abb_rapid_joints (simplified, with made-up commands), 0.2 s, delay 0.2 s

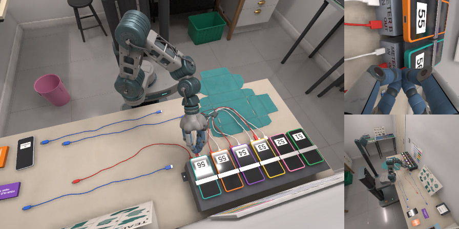R joints 26 -87 5 132 42 16 89, 562 125 933, 70 -5 -71, 45 -74 50, 0, tips 0 -9 158, 9 0 158, 0 9 158, -9 0 159. Torso joints 521. Base. Camera 779 -64 1668, -47 17 -86, 29 96 2
MoveAbsJ [25.8,-87.4,5.0,132.0,41.8,16.3,89.1], v10, fine, tool0;
g_MoveTo 0.0;
Set_thumb [0.0,-8.9,157.7];
Set_index [8.8,0.0,158.2];
Set_middle [0.0,9.0,158.2];
Set_ring [-9.0,0.0,159.0];
Set_torso [520.7];
Set_base [0.0,0.0,0.0];

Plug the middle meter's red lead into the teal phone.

MoveAbsJ [25.7,-88.0,4.5,132.6,42.4,16.2,89.7], v20, fine, tool0;
g_MoveTo 19.6;
Set_thumb [0.0,-18.8,157.8];
Set_index [19.4,0.0,157.8];
Set_middle [0.0,19.8,157.6];
Set_ring [-19.5,0.0,158.0];
